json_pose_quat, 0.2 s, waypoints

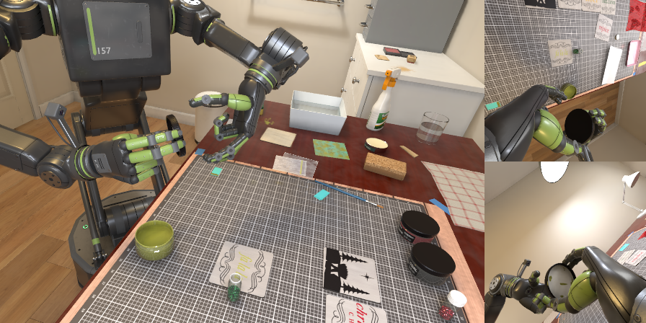R 559 -24 209, 9 98 18, 92 -15 36, 68, tips 15 5 124, 24 88 125, 6 88 125, -10 43 56, -22 42 51. L 566 34 216, -8 -98 -18, -38 -14 91, 88, tips 15 4 124, 24 -99 125, 6 -98 125, -10 -40 66, -21 -39 59. Camera 1027 -185 479, -70 47 -54, 50 86 10
{"right": {"position": [0.559, -0.024, 0.209], "rotation": [0.402, -0.384, -0.514, -0.653], "gripper": 0.068, "thumb": [0.015, 0.005, 0.124], "index": [0.024, 0.088, 0.125], "middle": [0.006, 0.088, 0.125], "ring": [-0.010, 0.043, 0.056], "little": [-0.022, 0.042, 0.051]}, "left": {"position": [0.566, 0.034, 0.216], "rotation": [0.632, 0.749, -0.175, 0.095], "gripper": 0.088, "thumb": [0.015, 0.004, 0.124], "index": [0.024, -0.099, 0.125], "middle": [0.006, -0.098, 0.125], "ring": [-0.010, -0.040, 0.066], "little": [-0.021, -0.039, 0.059]}}

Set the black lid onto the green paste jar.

{"right": {"position": [0.559, -0.023, 0.209], "rotation": [0.402, -0.384, -0.514, -0.654], "gripper": 0.054, "thumb": [0.016, 0.023, 0.123], "index": [0.023, 0.080, 0.125], "middle": [0.006, 0.079, 0.124], "little": [-0.021, 0.041, 0.051]}, "left": {"gripper": 0.087, "index": [0.024, -0.098, 0.125], "middle": [0.006, -0.099, 0.125], "ring": [-0.010, -0.041, 0.066]}}
